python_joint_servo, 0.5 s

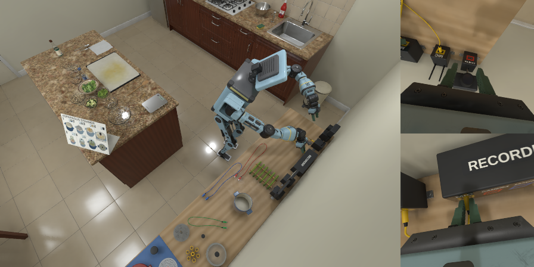R joints 92 2 -90 45 -134 62 69, 712 -80 47, 55 -14 -82, -24 -97 0, 11. L joints 110 38 -99 83 -109 54 -141, 673 213 175, 54 -13 -83, 24 97 0, 44. Torso joints 467. Base. Camera 381 -1219 1643, -29 43 -85, 84 54 -2
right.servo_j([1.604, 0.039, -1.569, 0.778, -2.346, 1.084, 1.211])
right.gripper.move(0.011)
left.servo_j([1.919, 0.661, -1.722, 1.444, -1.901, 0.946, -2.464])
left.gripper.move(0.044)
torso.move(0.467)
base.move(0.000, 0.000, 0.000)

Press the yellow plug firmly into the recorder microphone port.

right.servo_j([1.615, 0.057, -1.568, 0.824, -2.346, 1.109, 1.225])
right.gripper.move(0.025)
left.servo_j([1.942, 0.595, -1.735, 1.466, -1.924, 1.089, -2.243])
